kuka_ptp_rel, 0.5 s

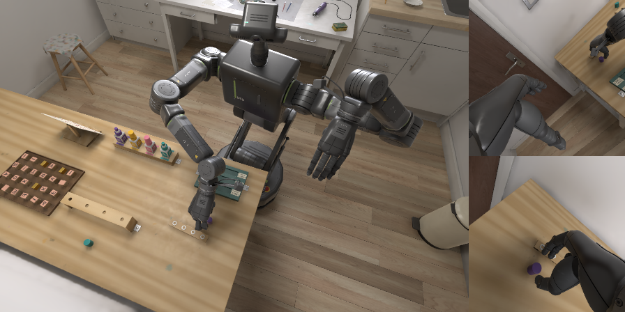R joints 110 -1 -109 74 69 -61 76, 594 104 48, 0 0 -100, 99 17 0, 41, tips 15 19 124, 24 75 125, 6 76 125, -10 40 66, -21 39 60. L joints 153 79 -90 118 101 -104 41, 349 352 335, 0 0 -100, -100 0 0, 96, tips 15 12 123, 21 -106 124, 4 -106 125, -13 -107 122, -28 -104 102. Torso joints 191. Base. Camera 797 314 901, -48 -26 -84, -50 86 2

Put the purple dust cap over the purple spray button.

R: PTP_REL {A1 -1.89, A2 -0.61, A3 -0.89, A4 0.43, A5 -2.42, A6 0.55, A7 2.30}
R: GRIP(30.9)
R: SET_thumb({thumb_x -0.1, thumb_y 5.2, thumb_z 0.0})
R: SET_index({index_x 0.0, index_y -6.1, index_z 0.0})
R: SET_middle({middle_x 0.0, middle_y -4.1, middle_z 0.0})
